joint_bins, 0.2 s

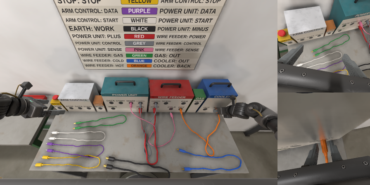R joints 29 52 -44 58 -35 -14 67, 564 -567 59, 49 0 -87, 0 -100 0, 30. L joints 3 76 -4 127 -62 -15 91, 441 415 315, 50 -28 -82, -48 -88 0, 110. Torso joints 930. Base. Head 0 51. Camera 127 -1 820, 62 0 -78, 0 -100 0

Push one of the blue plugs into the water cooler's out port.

128 128 128 127 128 129 128 70 132 127 126 128 126 127 129 255 128 128 128 128 128 128
